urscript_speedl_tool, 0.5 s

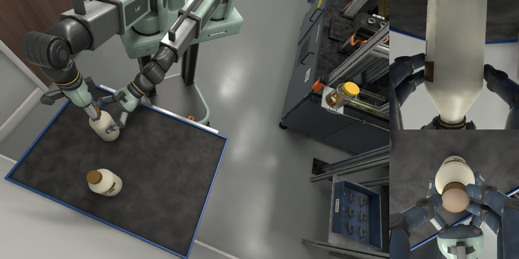R -264 562 300, 0 100 0, -57 0 82, 26, tips 0 -22 145, 12 21 145, -12 21 146. L -260 642 305, -71 44 -55, 61 0 -79, 64, tips 0 42 145, 12 -40 146, -12 -40 146. Camera 1705, 9 91 41, 100 -10 0

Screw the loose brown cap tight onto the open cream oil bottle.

speedl(in_tool([-0.001, 0.001, -0.002, 0.00, 0.00, 0.00]), a=5) # right
rq_move(150) # right
set_thumb([0.000, -0.055, 0.009]) # right
set_index([0.000, 0.047, 0.005]) # right
set_middle([0.000, 0.047, 0.007]) # right
speedl(in_tool([0.000, 0.001, -0.001, 0.00, 0.00, 0.00]), a=5) # left
rq_move(52) # left
set_thumb([0.000, 0.077, 0.004]) # left
set_index([0.000, -0.066, 0.002]) # left
set_middle([0.000, -0.069, 0.002]) # left
